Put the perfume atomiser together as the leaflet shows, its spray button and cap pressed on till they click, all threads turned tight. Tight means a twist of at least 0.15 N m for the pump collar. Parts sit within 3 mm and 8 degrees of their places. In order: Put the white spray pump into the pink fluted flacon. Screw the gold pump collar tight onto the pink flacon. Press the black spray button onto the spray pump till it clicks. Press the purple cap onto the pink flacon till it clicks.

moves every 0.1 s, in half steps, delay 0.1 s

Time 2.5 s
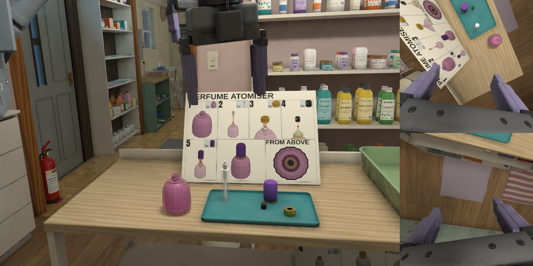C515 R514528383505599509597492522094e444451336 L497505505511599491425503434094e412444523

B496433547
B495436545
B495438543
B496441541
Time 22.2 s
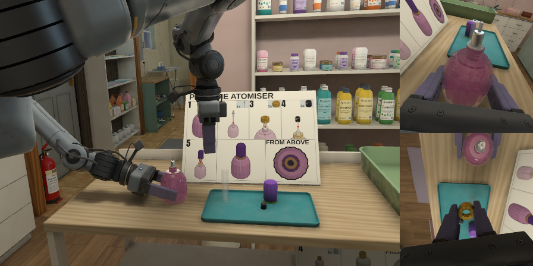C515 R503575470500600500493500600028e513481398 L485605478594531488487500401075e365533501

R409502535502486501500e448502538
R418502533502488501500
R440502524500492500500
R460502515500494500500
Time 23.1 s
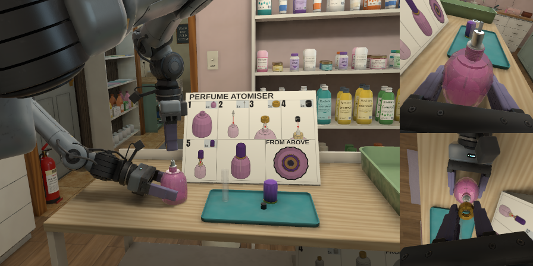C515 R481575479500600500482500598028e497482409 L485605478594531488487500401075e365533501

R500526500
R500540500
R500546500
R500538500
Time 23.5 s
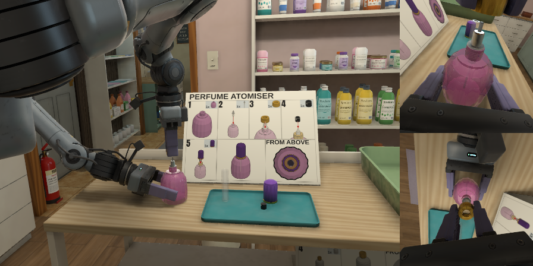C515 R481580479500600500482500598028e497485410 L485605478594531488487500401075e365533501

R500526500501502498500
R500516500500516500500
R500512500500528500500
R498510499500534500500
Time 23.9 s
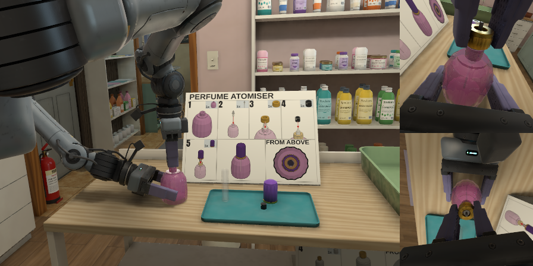C515 R481587479500600500487500599028e497489411 L485605478594531488487500401075e365533501

R500506500500536500500
R500504500500536500500
R500504500500540500500
R500502500500566500500
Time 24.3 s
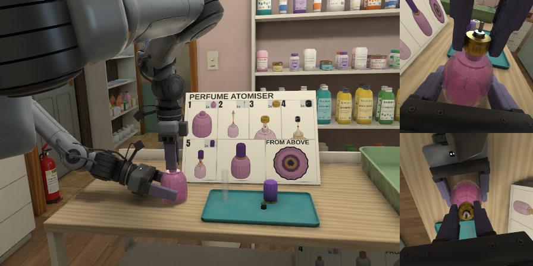C515 R481588478500600500514500599028e498492411 L485605478594531488487500401075e365533501

R500502500500594500500
R500502500500606500500e506516499
R500502500500608500500e500500500
R500502500500606500500
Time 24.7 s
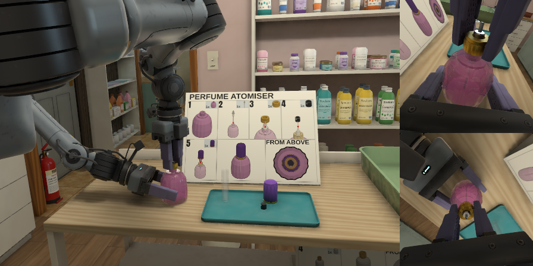C515 R481588478500600500571500570028e499496411 L485605478594531488487500401075e365533501

R500502500501606498500e500504500
R500502500500608500500e500496500
R500502500500608500500e500496500
R500502500501608498500e500500500
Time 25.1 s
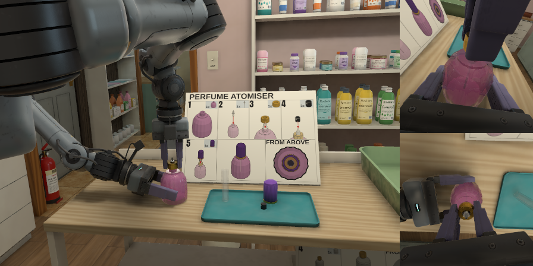C515 R481588478500600500600500496028e499496411 L485605478594531488487500401075e365533501

R500502500500606500500e500502500
R500502500500606500500e500502500
R500502500501606498500e500502500
R500502500500608500500e500500500
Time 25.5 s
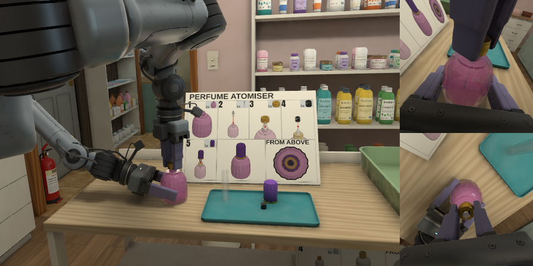C515 R481589478500600500564500424028e500496411 L485605478594531488487500401075e365533501

R500502500500608500500e496500502
R500500500500608500500e500502500
R500500500500606500500e500504500
R500500500500606500500e500500500
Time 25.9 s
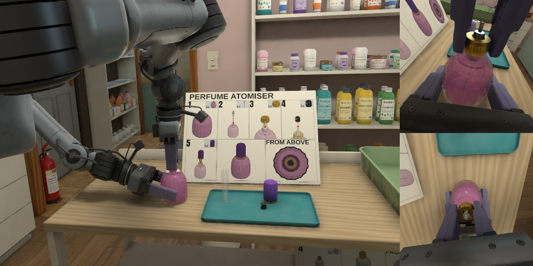C515 R481589479500600500487500401028e500496411 L485605478594531488487500401075e365533501

R500500500500608500500e500496500
R500500500500608500500e500502500
R500500500500606500500e500502500
R500500500500606500500e500498500
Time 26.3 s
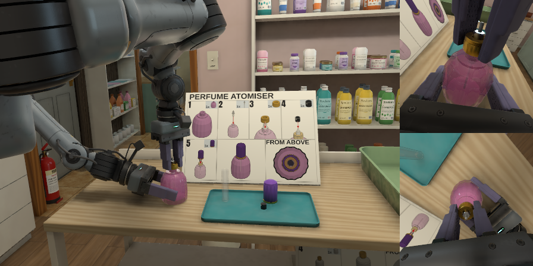C515 R481589479500600500418500443028e500497411 L485605478594531488487500401075e365533501

R500500500500600500500e500500500
R500500500500562500500
hold
R500500500500504500500
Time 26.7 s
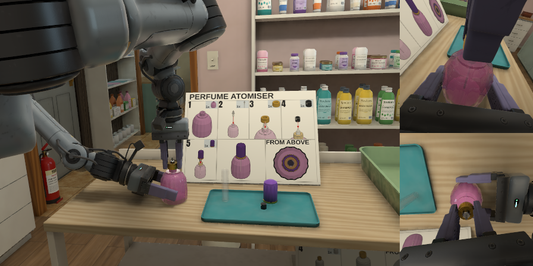C515 R481589479500600500400500506028e500497411 L485605478594531488487500401075e365533501

hold
hold
R500500500500500500510
hold
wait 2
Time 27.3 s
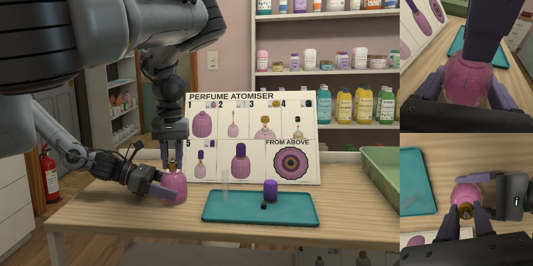C515 R481589479500600500400500508028e500497411 L485605478594531488487500401075e365533501

hold
hold
R500500500500492500500
R500500500500454500500
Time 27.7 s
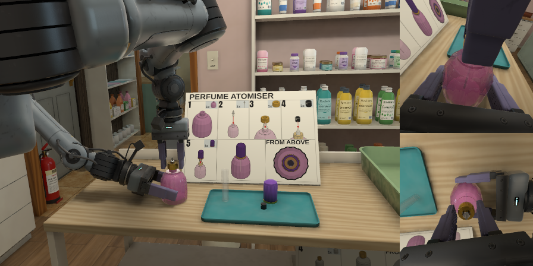C515 R481589479500600500400500508038e500497411 L485605478594531488487500401075e365533501

R500500500500414500500
R500500500500396500500e488470503
R498500499500392500500
R500498500500392500500
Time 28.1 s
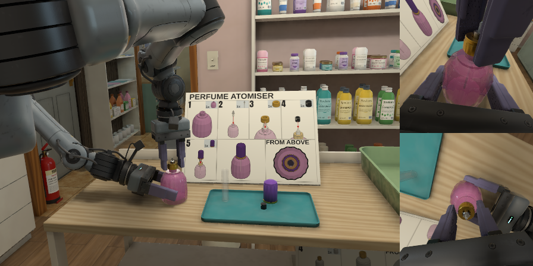C515 R481589479500600500411500454038e498493411 L485605478594531488487500401075e365533501

R500500500500394500500
R500500500500394500500e494488501
R500500500500392500500e497494500
R502500501500392500500e500500500
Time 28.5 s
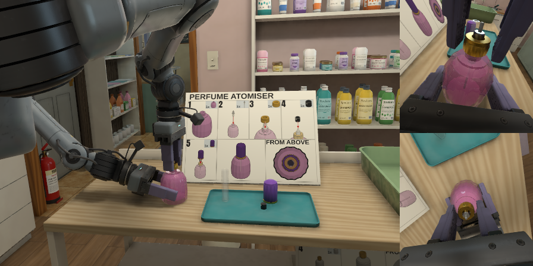C515 R480589478500600500474500403038e496488411 L485605478594531488487500401075e365533501

R500500500500394500500e504502498
R500500500500394500500e500500500
R500500500500392500500e497496500
R500498500500392500500e500498500
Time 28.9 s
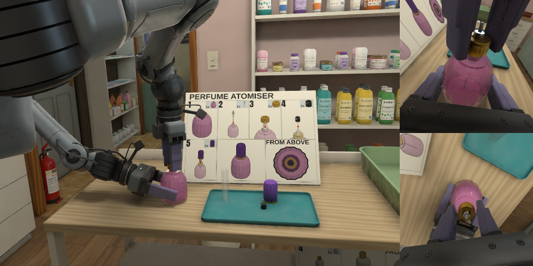C515 R481589479500600500554500416038e496488411 L485605478594531488487500401075e365533501

R500498500500394500500e500498500
R500500500500394500500e500500500
R500500500500392500500e500500500
R500500500500392500500e503504500
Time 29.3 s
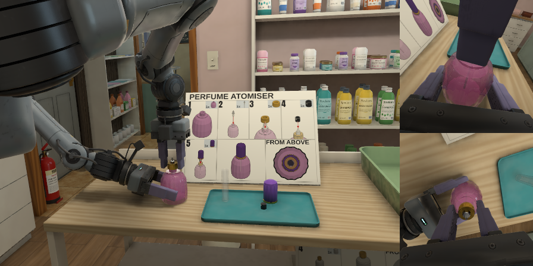C515 R481589479500600500598500482038e496488411 L485605478594531488487500401075e365533501

R500500500500394500500e500500500
R500500500500394500500e497496500
R500500500500392500500e500498500
R500500500500392500500e502506501
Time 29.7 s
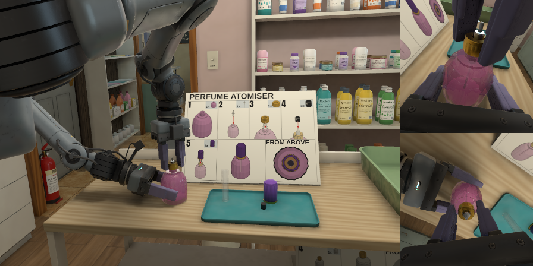C515 R481589479500600500579500561038e496487411 L485605478594531488487500401075e365533502

R500500500500394500500e499502502
R500500500500394500500e494490501
R500500500500400500500
R501500498500438500500
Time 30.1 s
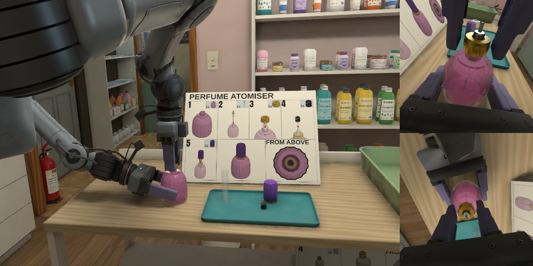C515 R481589479500600500509500600038e496487411 L485605478594531488487500401075e365533501

hold
hold
R500500500498500499462
hold
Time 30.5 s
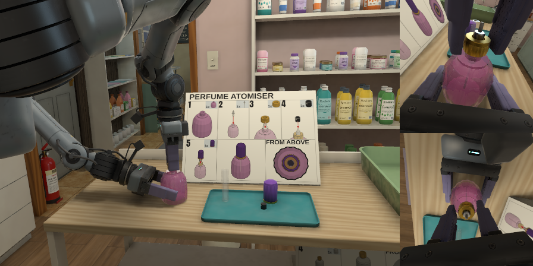C515 R481589478500600501481499598038e495485411 L485605478594531488487500401075e365533501

hold
hold
hold
hold
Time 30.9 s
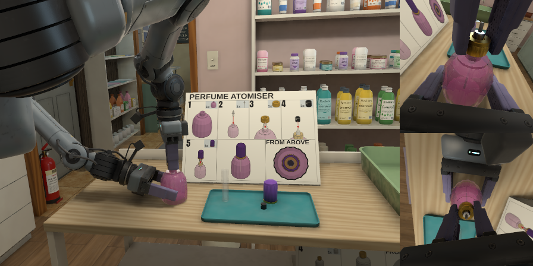C515 R481589478500600500481500598028e494485412 L485605478594531488487500401075e365533501

R500500500500508500500
R500500500502546501500
R500500500502588501500
R500500500500604500500
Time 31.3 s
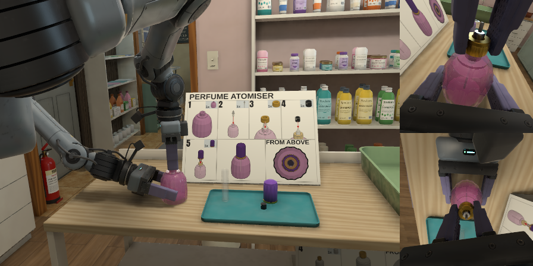C515 R481589478500600500497500600028e495486411 L485605478594531488487500401075e365533501

R499502502500606500500
R500502500500608500500
R500502500500606500500
R500500500501606498500
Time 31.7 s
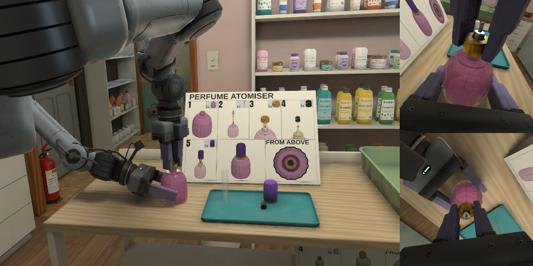C515 R481589478500600500571500571027e498493411 L485605478594531488487500401075e365533501

R500500500501608498500e507514498
R500502500500608500500e500502500
R500502500500606500500e500502500
R500502500501606498500e500504500
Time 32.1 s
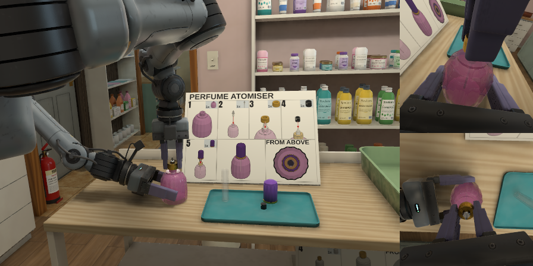C515 R481589478499600500600501495027e499496411 L485605478594531488487500401075e365533502

R500502500501608498500e500500500
R500502500500608500500e496496502
R500502500500606500500
R500502500500608500500e497504500
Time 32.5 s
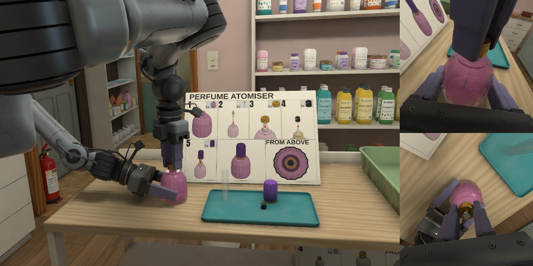C515 R481589478500600500564500424027e500496411 L485605478594531488487500401075e366532501

R500502500500608500500e497494500
R500502500500606500500e493500502
R500502500500606500500e496502502
R500502500500608500500e500502500
